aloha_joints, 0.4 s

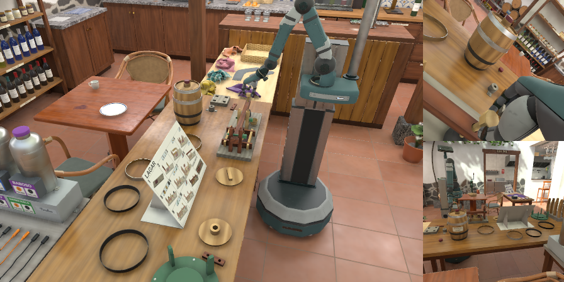R joints 95 22 142 -21 0, 42 -409 182, 0 0 -100, -8 -100 0, 14, tips 15 27 125, 16 69 125, 6 43 73. Torso joints 758. Base. Camera 1801 -205 1049, -79 -20 -57, -25 97 0
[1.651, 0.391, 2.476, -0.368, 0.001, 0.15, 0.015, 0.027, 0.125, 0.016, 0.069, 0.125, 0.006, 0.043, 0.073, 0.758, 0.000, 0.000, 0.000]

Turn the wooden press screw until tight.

[1.650, 0.379, 2.479, -0.360, 0.002, 0.01, 0.016, 0.039, 0.121, 0.016, 0.059, 0.123, 0.006, 0.043, 0.069, 0.758, 0.000, 0.000, 0.000]
